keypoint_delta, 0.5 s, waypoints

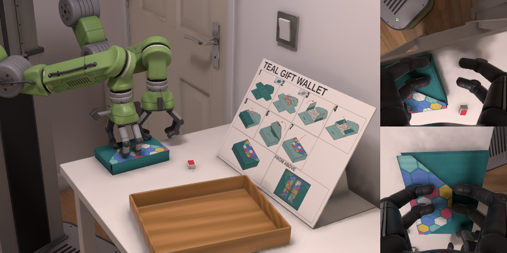R -185 716 1450, 2 100 -3, -50 3 86, 29, tips 18 -22 131, 18 23 131, -18 21 130, -18 -23 131. L -98 719 1548, -1 100 -2, 97 1 24, 44, tips 18 30 131, 18 -30 131, -18 -30 130, -18 30 131. Base. Camera 747, 0 41 91, 100 1 0

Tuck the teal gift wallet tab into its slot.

R500496500498503503494500511t500500500i500500500m500501500r500500501 L498508500498500503507501506t500499499i500502500m500490506r500500500 B500500500
